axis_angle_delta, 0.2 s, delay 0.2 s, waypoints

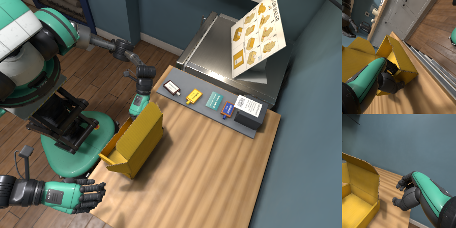R 602 -222 1071, 28 52 -81, 93 7 37, 28, tips 15 25 124, 21 68 125, 4 68 125, -12 69 122, -28 71 109. L 554 100 903, 29 -2 -96, 7 100 0, 12, tips 15 -33 125, 21 -59 126, 4 -60 125, -13 -58 122, -27 -62 109. Base. Camera 815 -237 1724, -17 45 -87, 88 46 6

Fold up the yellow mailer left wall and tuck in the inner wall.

right position: 0.0 0.0 0.0; rotation: -0.62 -0.40 -0.67 0.7; gripper: 2.7; thumb: 0.0 0.0 0.0; index: 0.0 0.0 0.0; middle: 0.0 0.0 0.0; little: 0.0 0.0 0.0
left position: 0.1 0.0 0.0; rotation: 0.00 -0.14 0.99 0.5; gripper: 0.4; thumb: 0.0 -0.5 0.0; index: 0.0 0.3 0.0; middle: 0.0 0.5 0.0; ring: 0.0 0.2 -0.1; little: 0.0 0.3 0.0
base: 0.0 0.0 0.0
